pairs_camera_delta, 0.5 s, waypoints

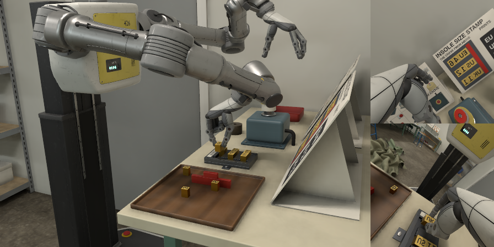R 105 58 1130, 3 96 27, -88 -10 47, 5, tips 16 36 134, 17 64 135, 7 48 67, -11 46 60. L 328 -234 1239, 4 96 28, -88 -10 46, 104, tips 9 10 133, 25 -112 135, 6 -113 135, -11 -113 131. Base. Camera 435, -4 -96 -28

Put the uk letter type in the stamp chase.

R: position x=+0 y=+13 z=+4 rotation rx=+0.1 ry=+0.3 rz=-0.6 grip=-5 thumb thumb_x=+0 thumb_y=+15 thumb_z=-5 index index_x=+2 index_y=-14 index_z=-5 middle middle_x=+0 middle_y=+0 middle_z=+0 ring ring_x=+0 ring_y=+0 ring_z=+0 | L: position x=+0 y=+0 z=+0 rotation rx=+0.0 ry=+0.0 rz=-0.1 | base forward=+0 left=+0 turn_left=+0.0
